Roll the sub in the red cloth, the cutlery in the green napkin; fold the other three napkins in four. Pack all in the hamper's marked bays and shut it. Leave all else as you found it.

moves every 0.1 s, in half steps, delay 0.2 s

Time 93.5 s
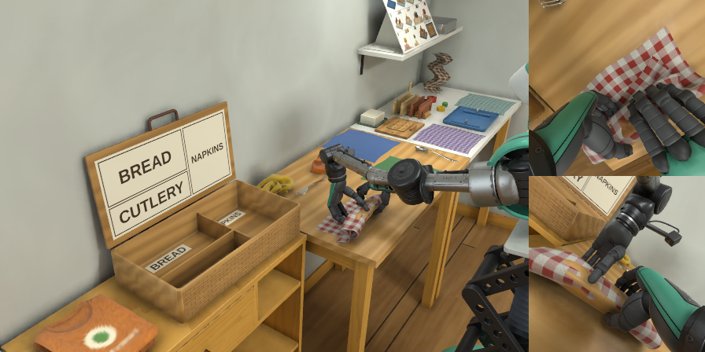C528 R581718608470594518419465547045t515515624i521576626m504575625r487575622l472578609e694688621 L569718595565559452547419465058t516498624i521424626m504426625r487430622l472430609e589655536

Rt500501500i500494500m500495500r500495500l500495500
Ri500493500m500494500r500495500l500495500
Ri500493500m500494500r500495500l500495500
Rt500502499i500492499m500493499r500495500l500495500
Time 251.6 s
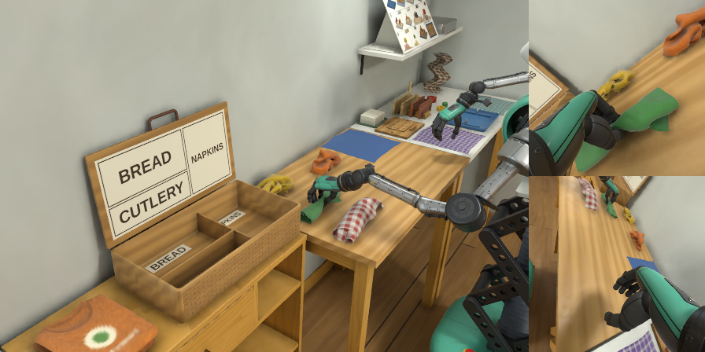C528 R680704721500600500403500476045t515516624i521577625m504577625r487577622l472579609e781633715 L542723625475595518577531444001t515469624i521452625m503453626r487453621l472437609e632683542

hold
hold
hold
hold
hold
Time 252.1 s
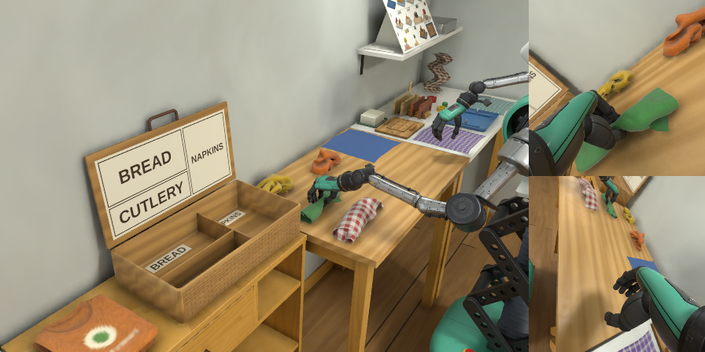C528 R680704721500600500403500476045t515516624i521577625m504577625r487577622l472579609e781633715 L542723625475595518577531444001t515469624i521452625m503453626r487453621l472437609e632683543

hold
hold
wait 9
L500500500498500498500
L498500500498500496500t501481494i499507497m501501498r500496501l500498501
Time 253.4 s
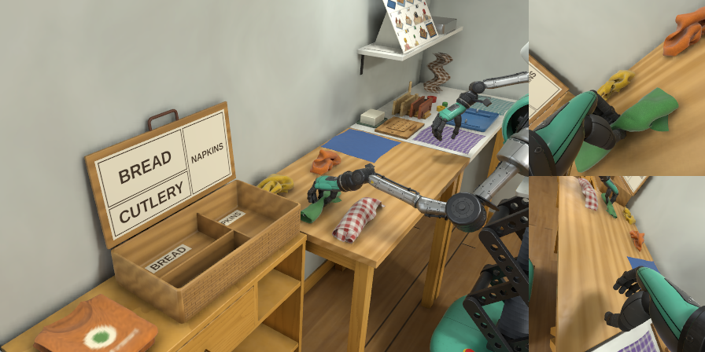C528 R680704721500600500403500476045t515516624i521577625m504577625r487577622l472579609e781633715 L542723625475595518577531444001t515469624i521452625m503453626r487453621l472437609e632683543

L498500500496500494500t500495498i500491501m501488500r499487502l501494501
L498500500496500494500t500509500i500477501m500478501r499477501l500488500
L500498500496500496500t500514501i500481500m501475502r500478499l501490500
L500496502498500496500t500514501i500482499m501485500r501487499l500493500
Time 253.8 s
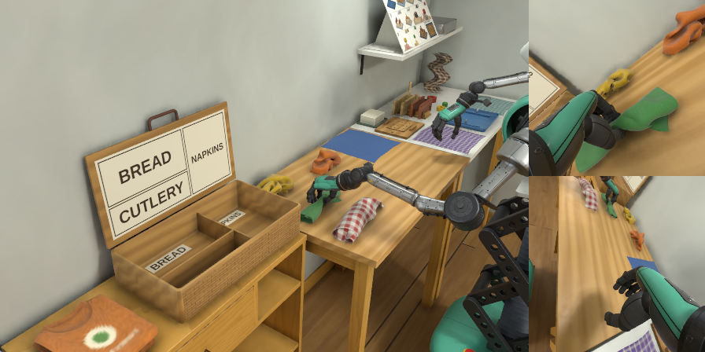C528 R680704721500600500403500476045t515516624i521577625m504577625r487577622l472579609e781633715 L541723625478596515578526443020t515472624i521438626m503436626r486435623l472427609e631682544

L500498500496500494500t500506500r501494499
L498498500496500494500i500496500m500498499
L498498500496500494500
L498498502498500494500r500499500
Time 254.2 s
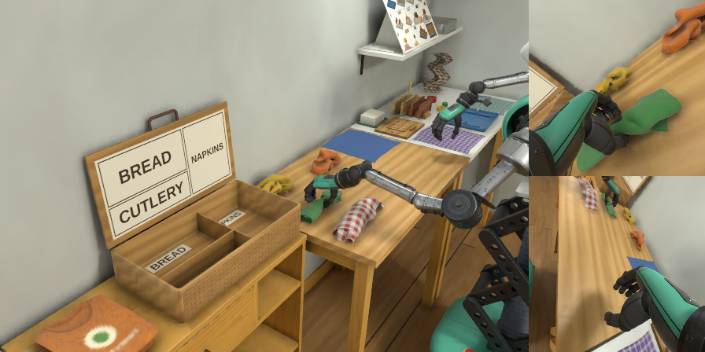C528 R680704721500600500403500476045t515516624i521577625m504577625r487577622l472579609e781633715 L541722625482598512579522443040t515481624i521426625m504426626r488426621l472423610e630681545

L498500502498500494500
L498498502496500496500
L500498500
hold
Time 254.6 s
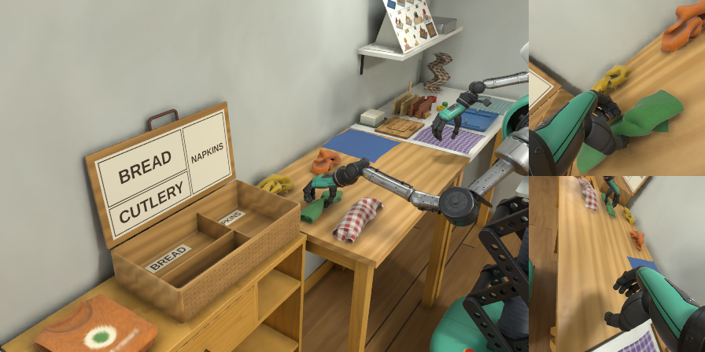C528 R680704721500600500403500476045t515516624i521577625m504577625r487577622l472579609e781633715 L541722625485598510580518442040t515481624i521426625m504425626r488425621l472423610e628680546

hold
hold
L500476500498500496500
L500454502498500494500
L500444502496500494500
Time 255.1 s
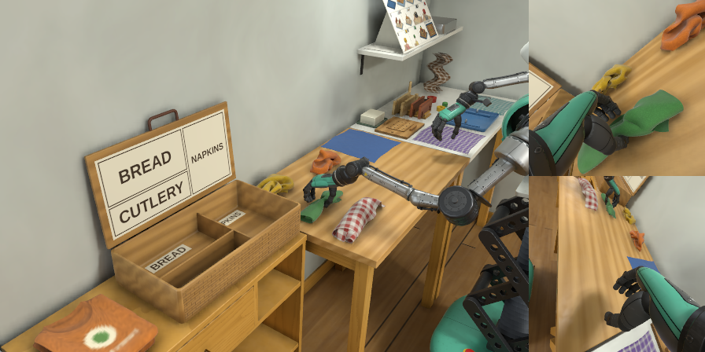C528 R680704721500600500403500476045t515516624i521577625m504577625r487577622l472579609e781633715 L541722625486598509580517442040t515481624i521426625m504425626r488425621l472423610e628680547

L502452502495500492500
L502458504495500492500
L502466504496500494500
L506474506496500494500
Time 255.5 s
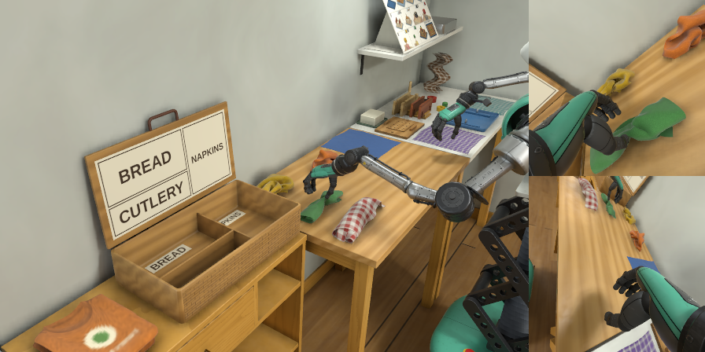C528 R680704721500600500403500476045t515516624i521577625m504577625r487577622l472579609e781633715 L542711625491599506581511442040t515481624i521426625m504425626r488425621l472423610e624676548

L511480509
L519484519498500498500
L528486526498500498500
L537486533498500496500
